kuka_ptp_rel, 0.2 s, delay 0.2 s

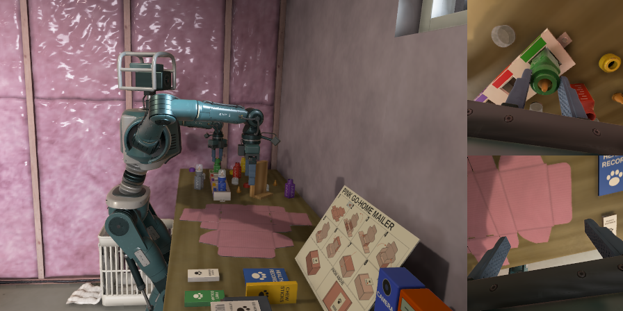R joints -27 122 26 95 118 -84 17, 434 -416 1081, 0 0 -100, 0 -100 0, 110. L joints 97 95 -101 105 -92 86 138, 343 503 936, 0 0 -100, 79 61 0, 39. Torso joints 393. Base. Camera 283 -1680 1424, 7 98 -21, 100 -6 4

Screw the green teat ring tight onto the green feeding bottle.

R: PTP_REL {A1 -0.09, A2 -0.13, A3 0.10, A4 0.09, A5 -0.15, A6 0.01, A7 0.09}
L: PTP_REL {A1 9.21, A2 0.33, A3 -8.72, A4 0.20, A5 -0.63, A6 0.63, A7 -24.01}
L: GRIP(29.4)
